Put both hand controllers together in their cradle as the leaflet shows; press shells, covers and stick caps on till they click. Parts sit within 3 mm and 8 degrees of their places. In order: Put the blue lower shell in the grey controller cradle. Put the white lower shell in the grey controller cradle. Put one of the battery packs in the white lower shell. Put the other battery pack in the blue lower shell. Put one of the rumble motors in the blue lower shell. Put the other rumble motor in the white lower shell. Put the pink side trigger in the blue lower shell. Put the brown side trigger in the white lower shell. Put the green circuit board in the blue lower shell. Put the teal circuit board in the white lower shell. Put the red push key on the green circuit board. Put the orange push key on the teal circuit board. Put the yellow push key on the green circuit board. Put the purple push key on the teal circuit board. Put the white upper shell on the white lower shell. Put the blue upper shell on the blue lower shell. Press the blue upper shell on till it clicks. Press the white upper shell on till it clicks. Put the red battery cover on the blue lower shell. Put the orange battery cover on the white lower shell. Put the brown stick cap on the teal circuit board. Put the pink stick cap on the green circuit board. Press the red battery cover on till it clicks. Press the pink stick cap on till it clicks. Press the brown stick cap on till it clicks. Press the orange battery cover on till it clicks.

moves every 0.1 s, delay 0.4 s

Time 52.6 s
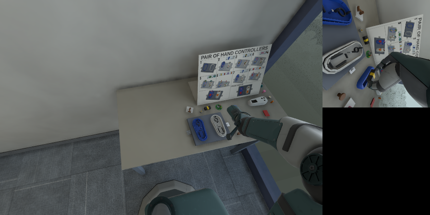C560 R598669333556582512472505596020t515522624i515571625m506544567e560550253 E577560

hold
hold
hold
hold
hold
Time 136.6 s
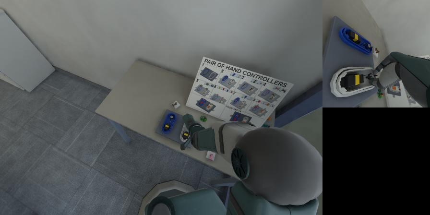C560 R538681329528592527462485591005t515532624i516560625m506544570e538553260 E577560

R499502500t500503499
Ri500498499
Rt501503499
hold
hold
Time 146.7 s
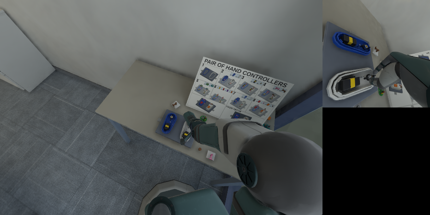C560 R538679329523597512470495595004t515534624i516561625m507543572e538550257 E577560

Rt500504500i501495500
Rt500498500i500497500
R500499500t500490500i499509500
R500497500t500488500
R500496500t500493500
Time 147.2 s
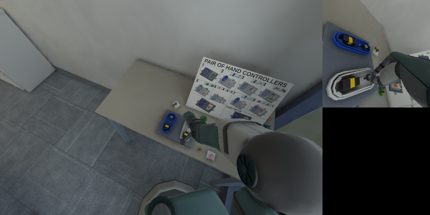C560 R538679329523597512470495595000t515538624i516555626m506544574e538550257 E577560

R500496500t500499500
R500497500
hold
hold
R502501494
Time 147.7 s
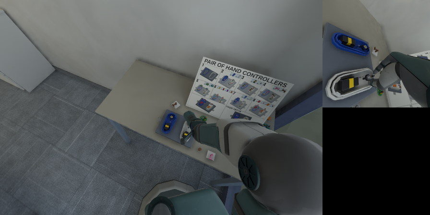C560 R538678329523597512470495595010t515528625i516563626m506544574e538549256 E577560

R504502489500501500500
R503503491
R501504497
R501505500
R501504500
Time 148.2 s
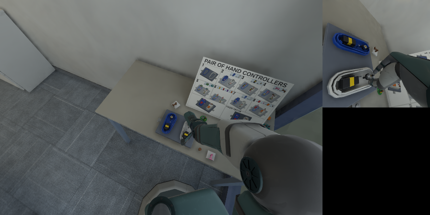C560 R539678327523597512471495595009t515529625i516563626m506544574e539548255 E577560

R502502499
R503502499500501500500
R503502498i500500499
R503502497
R502501496
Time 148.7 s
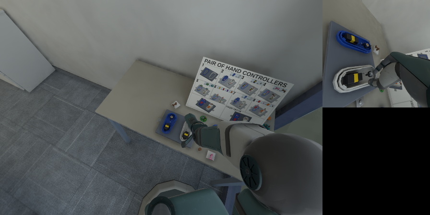C560 R539679326523597512471495596010t515529625i515564626m506544574e539549256 E577560

R502501496
R501501496i500498500
R500501496
R499501496
R498501496i500495499
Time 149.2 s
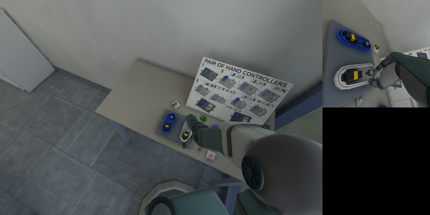C560 R541680325523597512472495596010t515530624i515565625m507544574e539549256 E577560

R497502496i501494499
R497502496i501493499
R496502497499499500500i501492499
Ri501491498
R497502497i501491498
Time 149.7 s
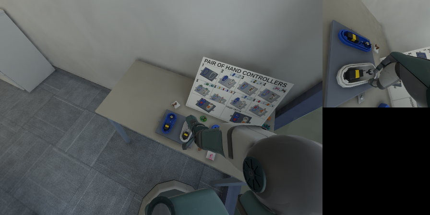C560 R540679324523597512472494596011t515530625i515567626m507544574e539549255 E577560

R498501497i501491498
R499498497i501491498
R499497500i501491498
R497498510499499500500i501493498
R495498519i500503501
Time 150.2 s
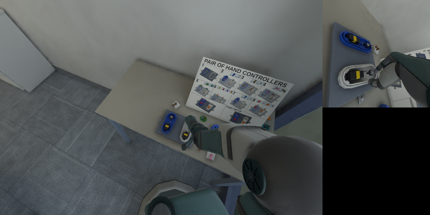C560 R539679323523596513471494596010t515530625i515566626m507544574e539548255 E577560

R496499515500499500500i499506501
hold
hold
hold
R502501501499507506500t500502499
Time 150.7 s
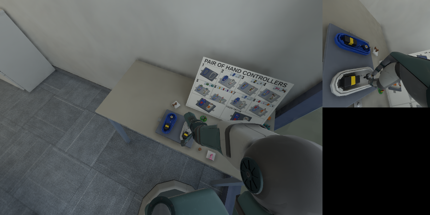C560 R538678328523597512470495595007t515530625i516559625m507544574e538549255 E577560

R503502501497513511500t500506499i500497500m500500499
R503504501498510508500t500501500i500501500m499500500
R501506500t500503499i500498499m500500499
R500507500t500498500i500501500m500500501
R500506500500500500500
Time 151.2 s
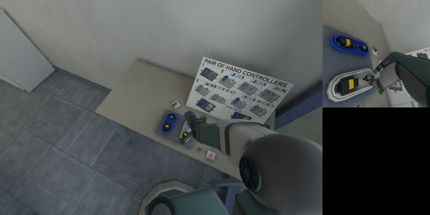C560 R538678329518598509477495597008t515531624i515563625m507544574e538549256 E577560

R501504499t500498501
R500502499
R500502500t500504499i500497499m500500498
Rt501507498i501494498m500500497
Rt501507498i501494499m500500497
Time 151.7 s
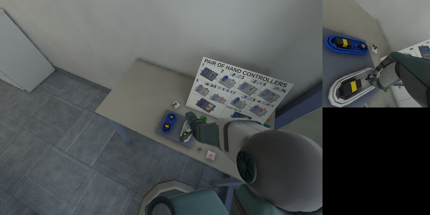C560 R538681329514599507483495598006t515532624i516562625m506544575e539551258 E577560

Rm500500497
Rm500500497
Rm500500497
Rt501506499i501495499m500500497
Rm500500497
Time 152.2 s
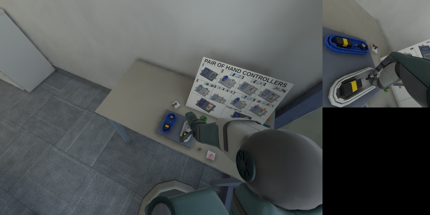C560 R539682329514599507483495598003t515534623i516560625m506544572e539551258 E577560

hold
Rt501506498i501494498m500500497
hold
Rm500500497
hold
hold
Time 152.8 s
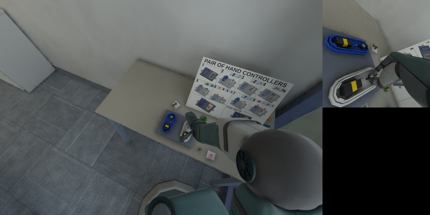C560 R539682329514599507483495598003t515534624i516560625m507544566e539551258 E577560

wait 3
R500499499500498498500
R499498499501496497500
R499498499504496497500t501505499m500501500
R499499498508496497500t501502500i500498499m500500501
R499500498510496496500t500502500i499499500m500500502
R499501498512495495500t500502500
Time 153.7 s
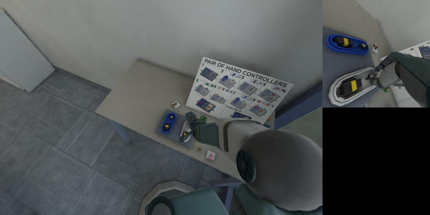C560 R539681329516598508481495598002t515535623i516559625m507544563e539551258 E577560

R500501498511496496500t500503500i500498500
R500501499509497497500i500497499
R500502500506498497500t501503499i501496499
R500502501504499498500
Rt500503499
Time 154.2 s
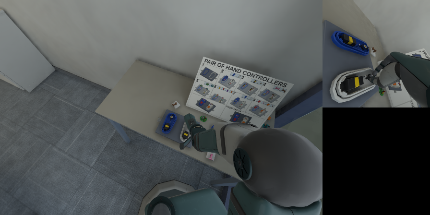C560 R538681328521594525472481594000t516537623i516557624m507544565e538552259 E577560

Rt500504499
R500502502
R500503501
R500503501500500500500
R500504501
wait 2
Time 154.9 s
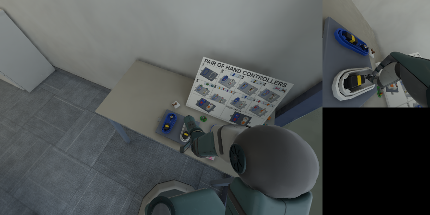C560 R538681329523591533470474592000t516537623i517555624m507544565e538554261 E577560

R500501501t500502500i500499500
R500499501t501500500i500499500
R500497502t500498500i500502500
R500495501499500500500t500496500i500504500
R500494501495501502500
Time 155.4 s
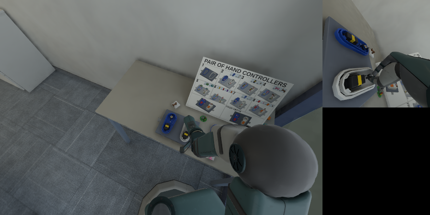C560 R539681329523591534470474592000t516537623i517556624m507544565e538554261 E577560

R500495502490502503500t500497500i500503500m500500501
R500496502488503504500t500497500i499504500m500499505
R500496502487504504500t500497500i499504501
R500495502487504503500t500497500i499504501m500501504
R500495501488503503500m499501503
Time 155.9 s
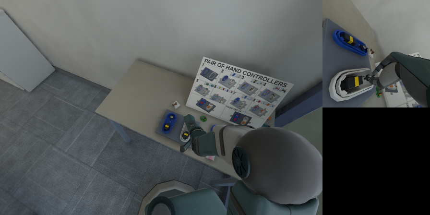C560 R538679328523593530470477593003t516534624i517559624m507544565e538552259 E577560

R500497500492502502500
Rm500500502
Rm500500502
hold
R500500500501500500500
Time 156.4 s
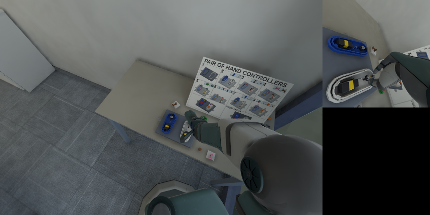C560 R538677329518598507477498597010t515530624i516564625m506544571e539548255 E577560

R501501500507500500500m500499501
R502502500514500500500
R502503500517500500500
R502503500516500500500
R501505500511500500500
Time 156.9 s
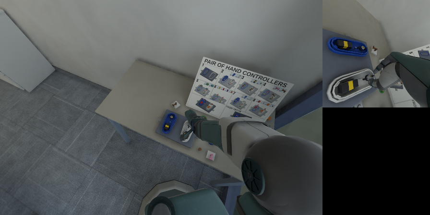C560 R538677329517598506478498598010t516529624i516565625m506544573e539548255 E577560

R501507500
R501507500
R501505501
R501502502500500500500
R502500503
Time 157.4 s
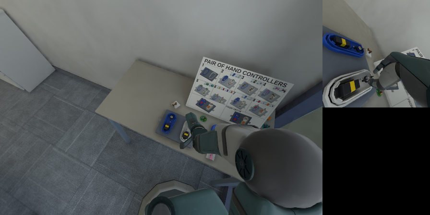C560 R539679330518594529478475594010t516529624i516565625m506543574e539553259 E577560

R502500504t500500501
R501500505
R501500505
R500500504t500502500
R500501503
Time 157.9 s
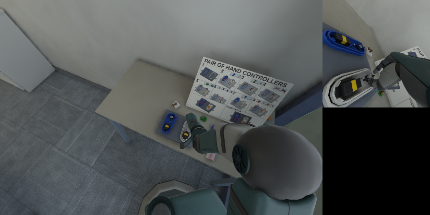C560 R540680331518594529479475594011t515528624i516565625m506543574e539554261 E577560

R499500503t501503499
R499500503
R499500503
R499500502t502501500
hold
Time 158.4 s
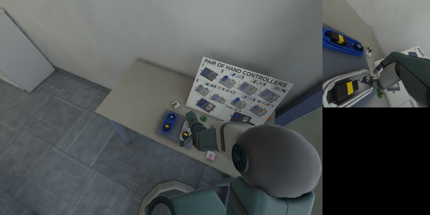C560 R540680333518594529479475594011t514528625i516565625m506543574e539554261 E577560

R501498500t503501500
R503496500500501500500
R504493498
R503492496
R502494497t499500500
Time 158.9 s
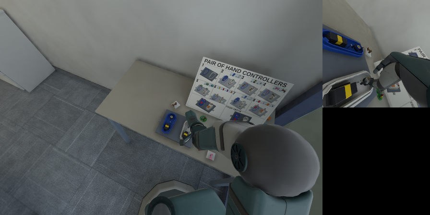C560 R539680334518594529478475594011t514529624i516565625m506543574e539555261 E577560

hold
Rt499499500
hold
R500499500
R500492500500501501500
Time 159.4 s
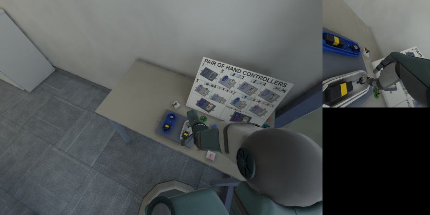C560 R541677333518594529479475595010t516530624i516565625m506543574e540552259 E577560

R501484500500503503500
R501478500501506507500
R503477500501509511500
R509481500501512512500t500504499i500497499m500500499
R515487500502513512500t500502500i500498500m500501500
R519495501502513511500t500503500i500498500
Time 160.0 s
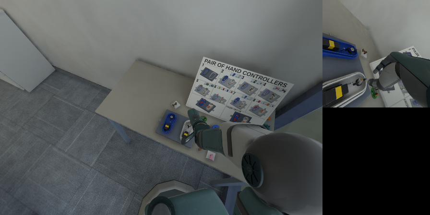C560 R541673333516594529483474595011t515529624i516565625m506543574e540550256 E577560

R519501501501512510500t500506499i500495499m500500497
R516504500501510508500t500499500i500501500m500500501
R512504500501507506500t499498501i499501501
R507502500501504503500m500500502
Rt500499500
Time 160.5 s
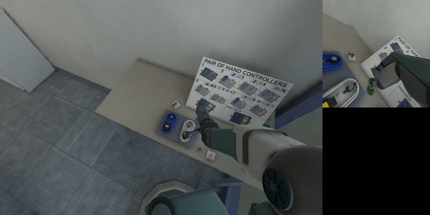C560 R547666333502596529511470595007t516532624i516562625m506544574e542545251 E577560

hold
hold
B500500498
B500500489
B500500475
R501500499 B500500461
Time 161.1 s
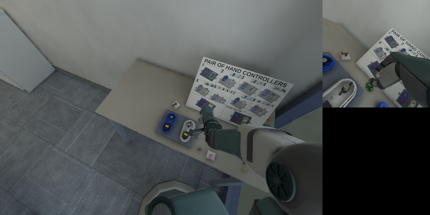C560 R551667334497595531521470593007t515531624i515562626m506544574e545546252 E577560

B500500450
R501500500 B500500441
R501500500 B500500434
B500500429
B500500425
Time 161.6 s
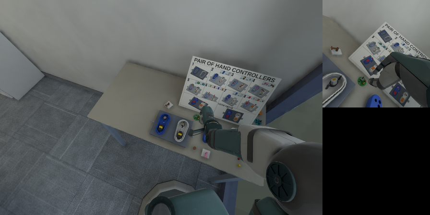C560 R551667333497595531521470593007t515531624i515562626m506544574e544546252 E577560

B500500424
B500500425
B500500430
B500500435
B500500444
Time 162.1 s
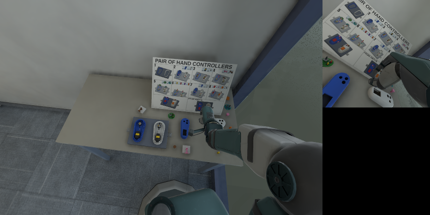C560 R551667333497595531521470593007t515531624i515562626m506544574e543546253 E577560

B500500454
B500500465
B500500477
R500500500 B500500490
R499500500 B496500499
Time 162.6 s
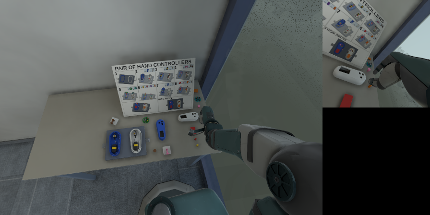C560 R551667333497595531521470593007t515531624i515562626m506544574e544546252 E577560

B488500501
B478500501
B469500500
B461500500
B454500500
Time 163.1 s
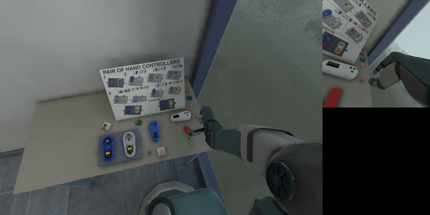C560 R550667333497595531521470593007t515531624i515562626m506544574e545546252 E577560

B447500500
B441500500
B436500500
B433500500
B432500500
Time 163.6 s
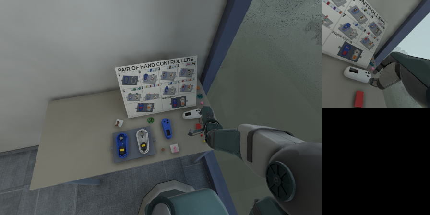C560 R551667333497595531521470593007t515531624i515562626m506544574e547546253 E577560

B431500500
B431500500
B433500500
B436500500
B441500500
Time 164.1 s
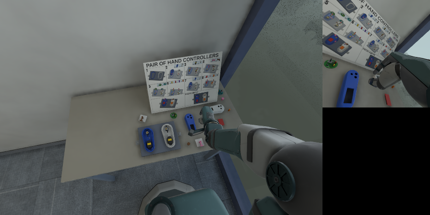C560 R551667333497595531521470593007t515531624i515562626m506544574e549546253 E577560

B447500500
B453500500
B460500500
B468500500
B477500500
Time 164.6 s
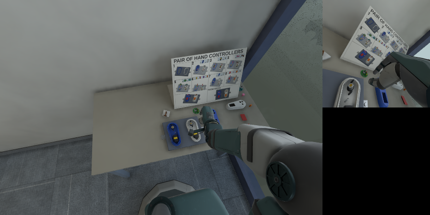C560 R551667333497595531521470593007t515531624i515562626m506544574e545546252 E577560

B487500500
hold
hold
hold
hold
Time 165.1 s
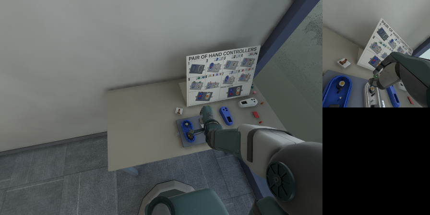C560 R551667333497595531521470593007t515531624i515562626m506544574e546546252 E577560

R504498500500502502500
R510497500501505504500
R515496501502509507500
R519497501502511509500
R521503501503512510500
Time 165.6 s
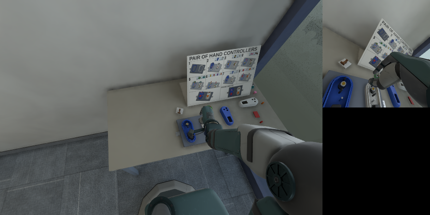C560 R551667333497595531522470593007t515531624i515562626m506544574e545546252 E577560

R519511500503512511500
R513518500503511512500
R507522499503510511500
R503521499503507508500
R501516499502504505500
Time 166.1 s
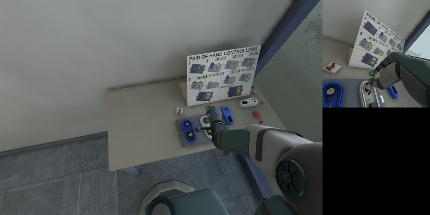C560 R559667334489593536543472586007t515531624i515562626m506544574e548547252 E577560

R500509500501502503500
hold
hold
hold
hold
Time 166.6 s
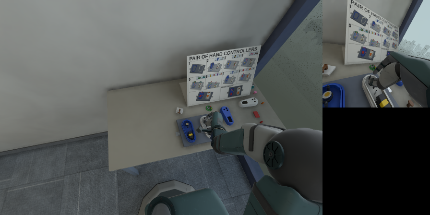C560 R561677334480588542558476578007t515531624i515562626m506544574e552555260 E577560

R501503499
R501506499
R501508499
R500507499
R500506500
R500504500
R501503500
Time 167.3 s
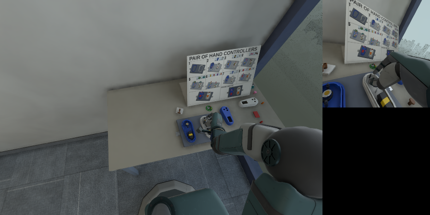C560 R562678334479588542558476578007t515531624i515562626m506544574e552556261 E577560

R500503500
R500502500
hold
Rt500499501
hold
